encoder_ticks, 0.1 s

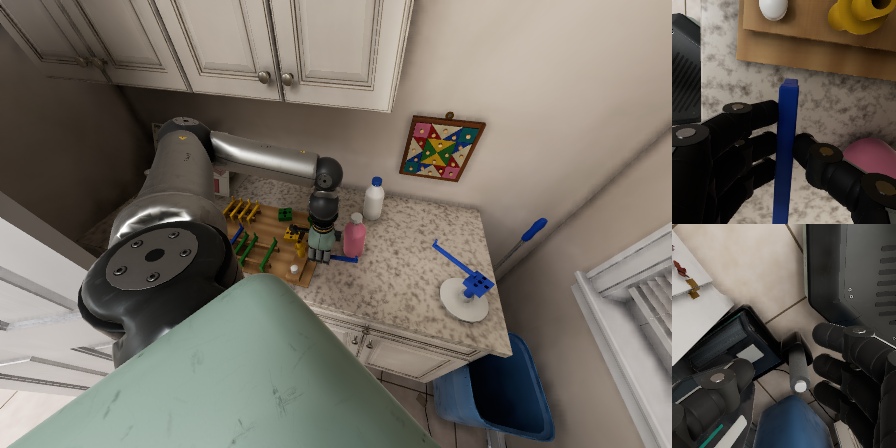R joints 12 29 -122 48 4 -17 27, 60 -326 559, -1 0 -100, 0 100 0, 40, tips 0 -30 145, 23 28 146, 0 28 146, -23 28 146. L joints 85 73 -102 124 -81 -13 -6, 368 380 1058, -3 8 -100, 84 55 2, 6, tips 0 13 144, 23 -11 146, 0 -10 146, -23 -10 147. Torso joints 940. Base. Head 45 48. Camera 108 57 1665, 47 47 -74, 70 -71 0
2182,2380,656,2595,2097,1855,2351,40,0,-30,145,23,28,146,0,28,146,-23,28,146,3010,2884,890,3461,1123,1904,1977,6,0,13,144,23,-11,146,0,-10,146,-23,-10,147,940,0,0,2048,2556,2594

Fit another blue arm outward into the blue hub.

2184,2384,655,2604,2097,1851,2350,40,0,-30,145,23,28,146,0,28,146,-23,28,146,3092,2777,783,3473,1162,1905,1941,0,0,-11,130,23,1,141,0,2,141,-23,4,140,939,0,0,2048,2555,2594
